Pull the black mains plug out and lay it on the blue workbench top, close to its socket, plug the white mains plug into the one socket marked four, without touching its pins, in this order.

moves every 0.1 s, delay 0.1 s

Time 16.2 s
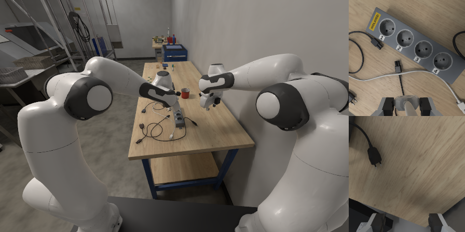C539 R564631432505600493577500564058e584546323 L493637442514595529565513425034e429547333

L523505491509494485500
L522507491510494485500
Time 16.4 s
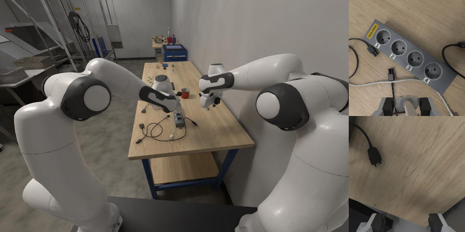C539 R564631432505600493577500564058e583546323 L497637440521592534568512428034e429547333

L521510492510495485500
L521513493509495485500
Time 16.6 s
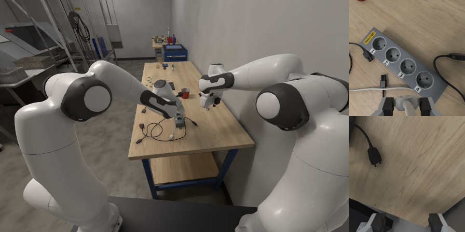C539 R564631432505600493577500564058e583546323 L502639438529586542573509432034e430547333

L518516494509495485500
L515516495509495487500
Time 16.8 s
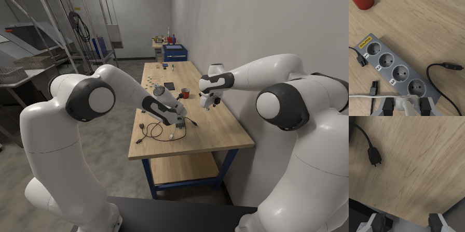C539 R564631432505600493577500564058e584546323 L506641437537579549577505436034e433548334

L508511497506497492500
L503504499502499498500
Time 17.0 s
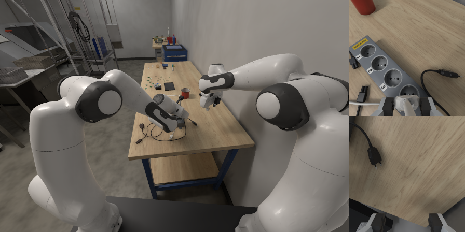C539 R564631432506600493577500564058e584546323 L509644436542571556579501439034e437551336

hold
R500500500
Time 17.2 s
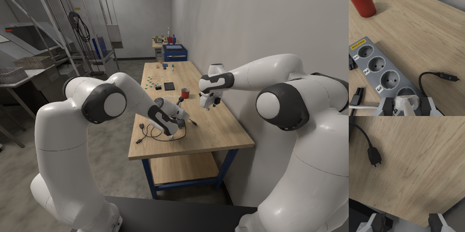C539 R564631432505600493577500564058e584546323 L510645435543569558580500440034e439552336

hold
hold
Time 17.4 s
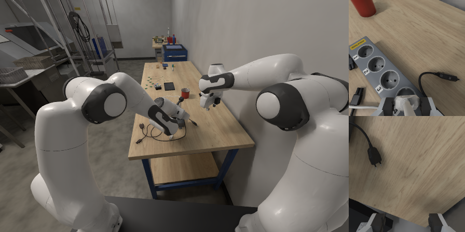C539 R564631432505600493577500564058e583546323 L510645435543569557580500440034e439552336

L499506501
L499512501501501499500
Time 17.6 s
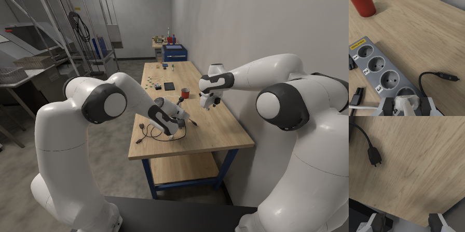C539 R564631432505600493577500564058e583546323 L510645435543569557580500440034e439552336

L499513500
L500511500
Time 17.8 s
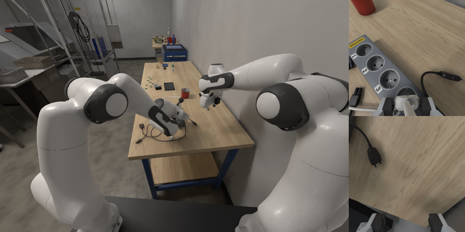C539 R564631432505600493577500564058e583546323 L510648436544569557579500439034e439553338

L501509500
L500508500
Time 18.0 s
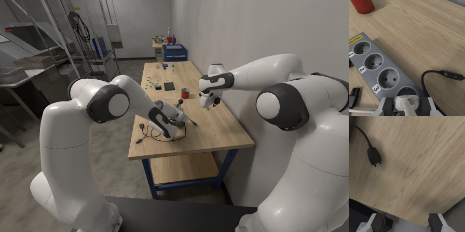C539 R564631432505600493577500564058e583546323 L510650436544569558579500439034e439555340

L499507500
L500506500
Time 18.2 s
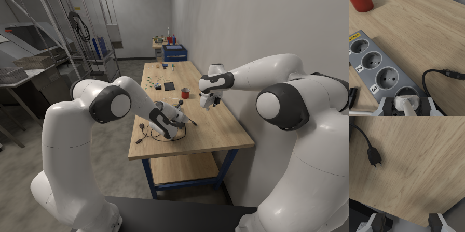C539 R564631432505600493577500564058e583546323 L510652436544569558579500439034e440556340

L500505500
L500504499
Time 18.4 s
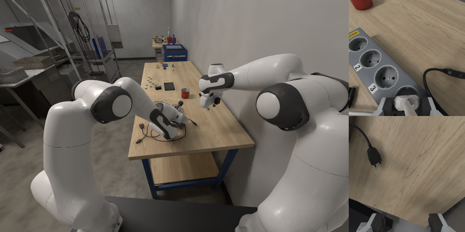C539 R564631432505600493577500564058e583546323 L510654436544569558579500439034e441556341

L499505499
L499507499499500501500
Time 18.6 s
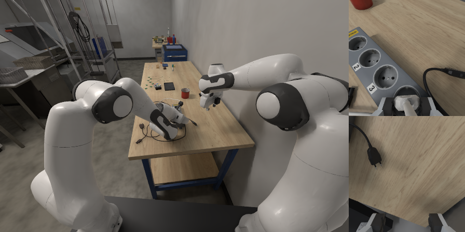C539 R564631432505600493577500564058e583546323 L510654436545568558579500439034e441557341

L499508499
hold
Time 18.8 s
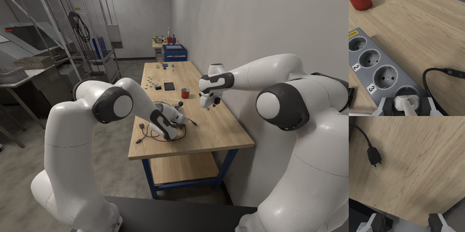C539 R564631432505600493577500564058e583546323 L510655436545568558579500439034e441557342

L499506500
L500505500499499500510
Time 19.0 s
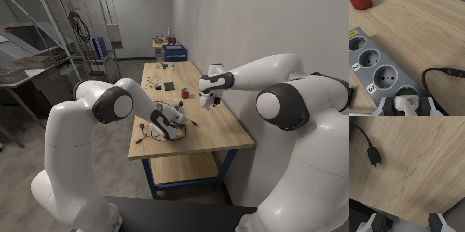C539 R564631432505600493577500564058e583546323 L510655436545568558579500439034e441557342

L500504500499499500507
hold
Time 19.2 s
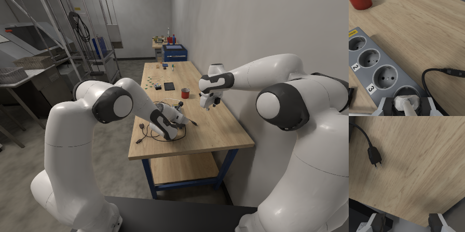C539 R564631432505600493577500564058e583546323 L510655436545568558579500439034e441557342

hold
hold
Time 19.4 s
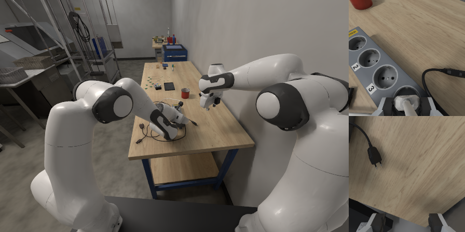C539 R564631432505600493577500564058e583546323 L510655436545568558579500439034e441557342

L500502501500500500500
hold
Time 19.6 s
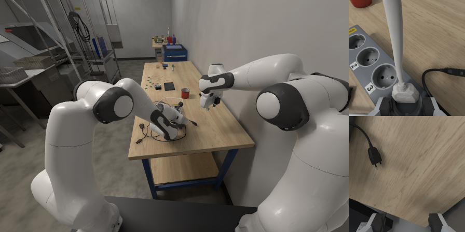C539 R564631432505600493577500564058e583546323 L510656436544569557579500439041e441557342

hold
hold
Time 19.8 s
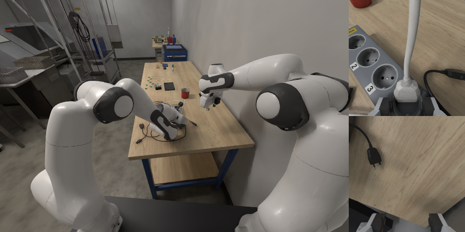C539 R564631432505600493577500564058e584546323 L510656436545569557579500439041e441557342

hold
hold
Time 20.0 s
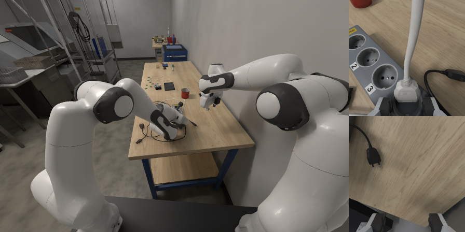C539 R564631432505600493577500564058e583546323 L510656436544569557579500439041e441557342

hold
hold
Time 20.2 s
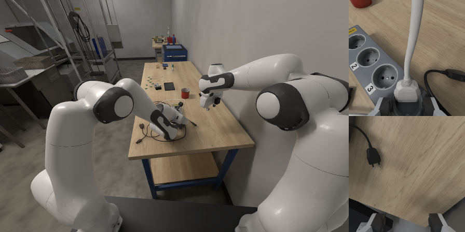C539 R564631432505600493577500564058e583546323 L510656436544569557579500439041e441557342

hold
hold
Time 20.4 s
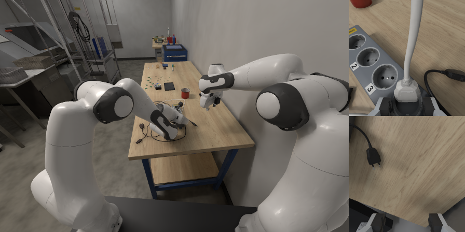C539 R564631432505600493577500564058e583546323 L510656436544569557579500439041e441557342

hold
hold
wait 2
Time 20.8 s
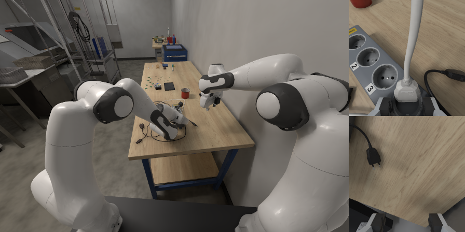C539 R564631432505600493577500564058e583546323 L510656436544569557579500439041e441557342

L502499503494500505503
L505497506487500510500
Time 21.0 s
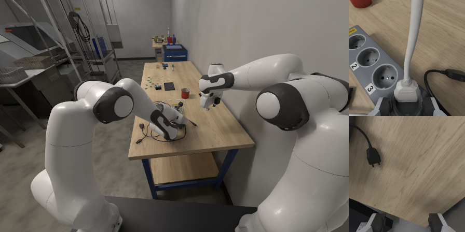C539 R564631432505600493577500564058e584546323 L510656436542572555579500439041e441557341

L506496507484500511500
L504495506485499511500
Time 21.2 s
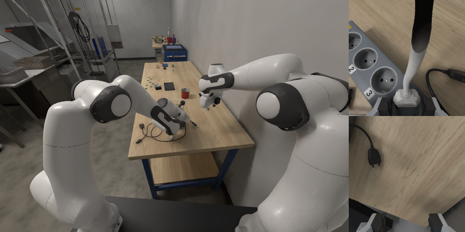C539 R564631432505600493577500564058e583546323 L512655438536582545579499439044e439556341

L504492507487499509500
L506493506490500507500
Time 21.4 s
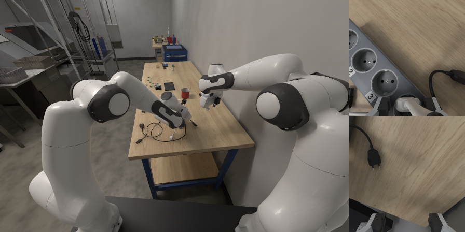C539 R563631432505600493577500564058e583546323 L513654439529588537580499440044e439556341

L502497504494500504500
hold
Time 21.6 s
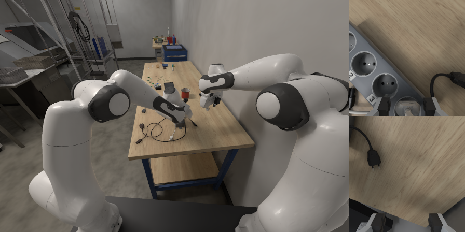C539 R564631432505600493577500564058e584546323 L513653440527591533580499440044e439556341

hold
L499499501501500500460
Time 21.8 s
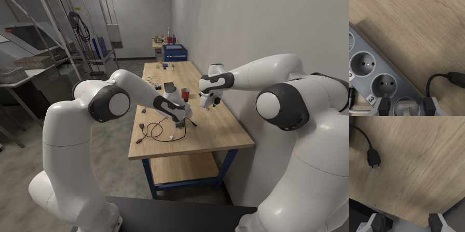C539 R564631432505600493577500564058e583546323 L513653440526591532580498440044e439556342

L500500500501500500460
L500500500500500500460
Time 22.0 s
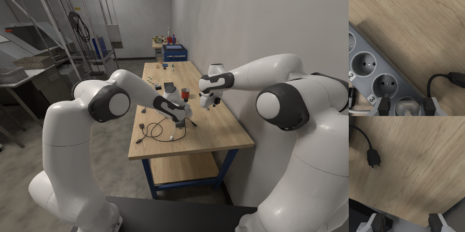C539 R564631432505600493577500564058e583546323 L513653441526591533580499440044e439556341

hold
L500500500500500500467
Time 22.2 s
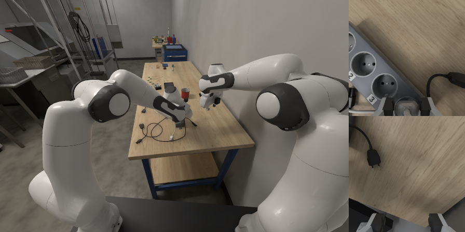C539 R564631432505600493577500564058e583546323 L513653440526591533580499440031e439556341

hold
L500500500501500499500
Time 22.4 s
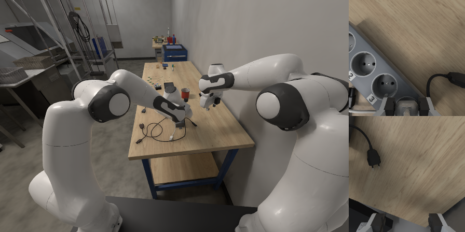C539 R564631432505600493577500564058e583546323 L513653440526591533580499440030e439556341

L498499499505500496500
L497499497510500493500
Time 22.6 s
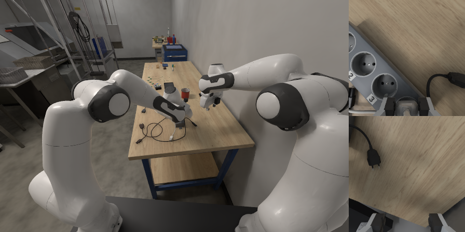C539 R564631432505600493577500564058e583546323 L513653440527590534580499440030e439556341

L497498496512500491500
L497499495512500491500
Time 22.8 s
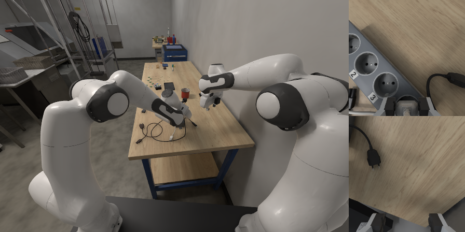C539 R564631432505600493577500564058e583546323 L513652439533585542580499440030e439555341

L497500496512500492500
L497501496512500492500
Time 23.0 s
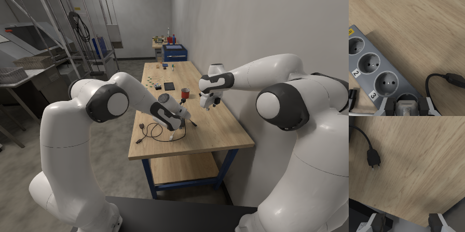C539 R564631432505600493577500564058e583546323 L512651438539576551580499440030e439555340

L498504497508500495500
L499508499
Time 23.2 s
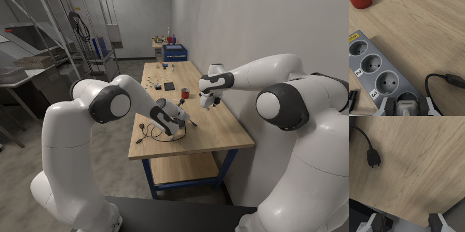C539 R564631432505600493577500564058e583546323 L511651438542571556580500440030e440555340

L499513498499500501500
L498517497497500502500
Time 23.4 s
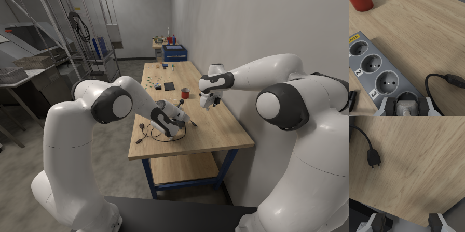C539 R564631432505600493577500564058e583546323 L511652438543570557580500440030e441556340

L498517496
L497520496497500502500
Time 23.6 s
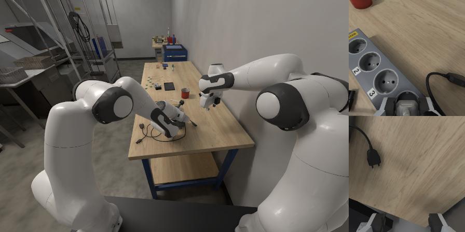C539 R564631432505600493577500564058e583546323 L511654437543571556580500440030e441557341

L497521496
L500497501500500500500
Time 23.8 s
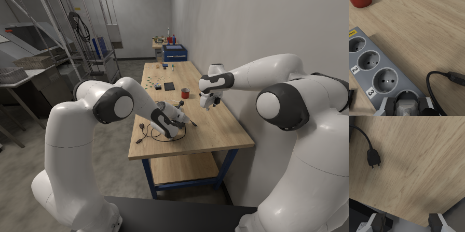C539 R564631432505600493577500564058e583546323 L511655437543571556580500440029e441557341

hold
hold
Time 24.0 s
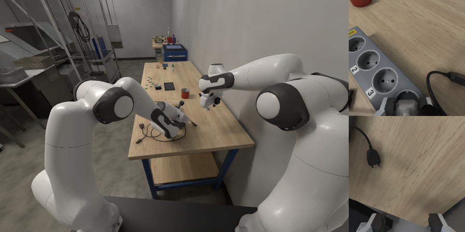C539 R564631432505600493577500564058e583546322 L511655437543571556580500439029e441557341

hold
hold
L500497500501500500500
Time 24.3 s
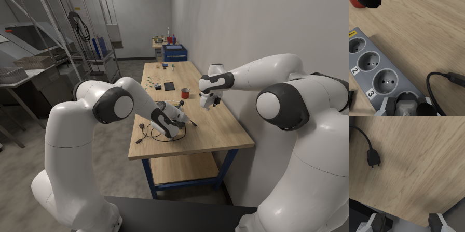C539 R564631432505600493577500564058e583546323 L511654437543571556580500439028e441557341

L500496501
hold
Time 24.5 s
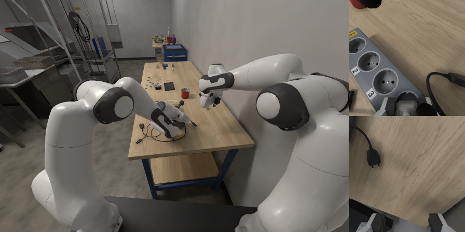C539 R564631432505600493577500564058e583546323 L511654437543570557580500439028e442557341

L500496500
hold
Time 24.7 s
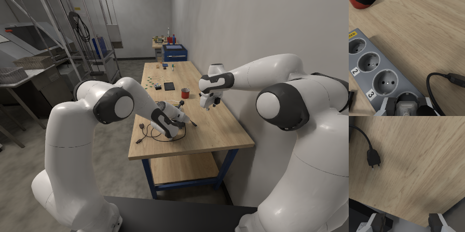C539 R564631432505600493577500564058e583546323 L511654438543570557580500439028e442557341

hold
L499496500500500500522
hold
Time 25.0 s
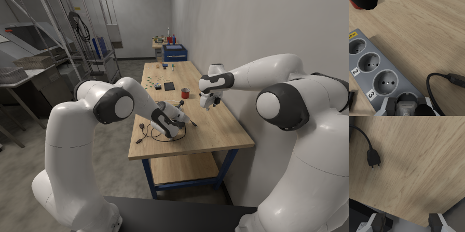C539 R564631432505600493577500564058e583546323 L511654438543570557580500439027e442557341

hold
hold
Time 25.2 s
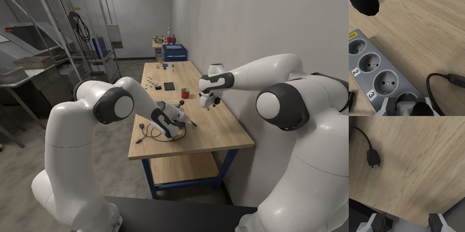C539 R564631432505600493577500564058e583546323 L511654438543570557580500439027e442557341

hold
hold
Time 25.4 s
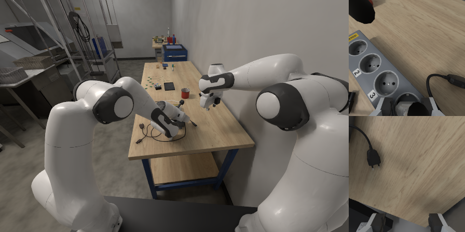C539 R564631432505600493577500564058e583546323 L511653438543570557580500440048e442557341

hold
hold
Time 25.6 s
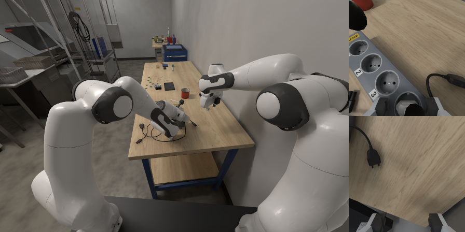C539 R564631432505600493577500564058e583546323 L511653438543570557580500440050e441556341

L499498497
L495492493
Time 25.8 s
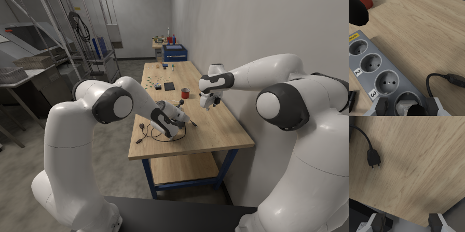C539 R564631432505600493577500564058e583546323 L511653437543570557580500440050e441556341

L492485489
L490480486
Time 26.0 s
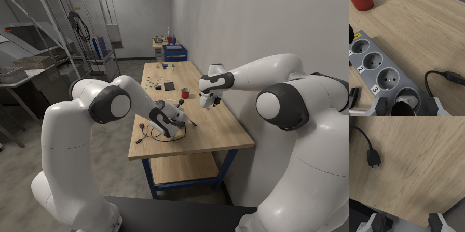C539 R564631432505600493577500564058e583546323 L509650436543570557580500440050e440555339

L488475484
L486469482
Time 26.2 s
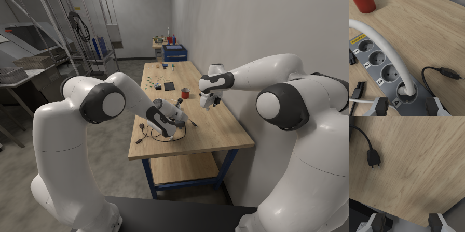C539 R564631432505600493577500564058e583546323 L507646432543570557580501440050e438551336

L486466482
L488465483
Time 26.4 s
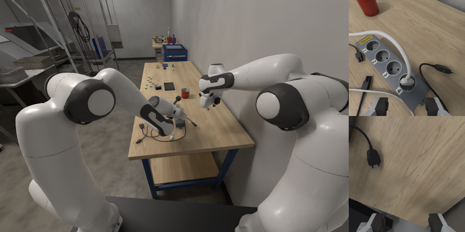C539 R564631432505600493577500564058e583546323 L504638428543570557580500440050e434546330

L490470486
L493479490
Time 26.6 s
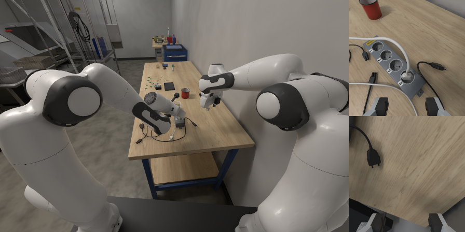C539 R564631432506600493577500564058e583546323 L501630425543570557580501440050e429542324

L495487494
L497488496
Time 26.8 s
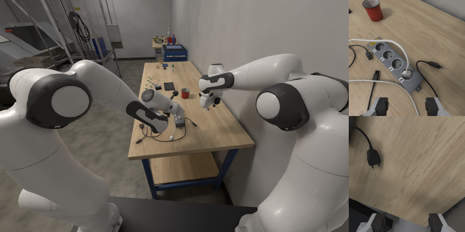C539 R564631432505600493577500564058e583546323 L500626423543570557580501440050e425539319

L498490497
L500496498
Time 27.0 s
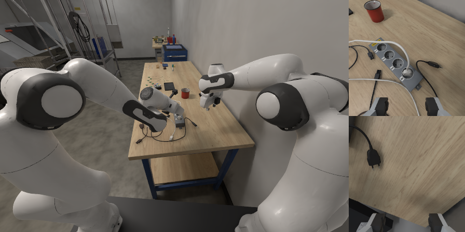C539 R564631432505600493577500564058e583546323 L499623422543570557580501440050e422538317

L500500500
hold
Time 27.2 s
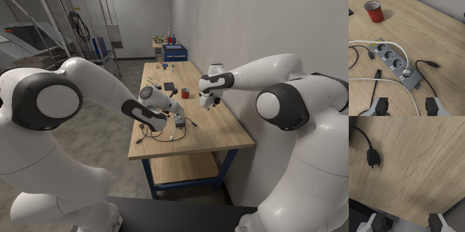C539 R564631432505600493577500564058e583546323 L499623421543570557580501440050e422538316

hold
hold
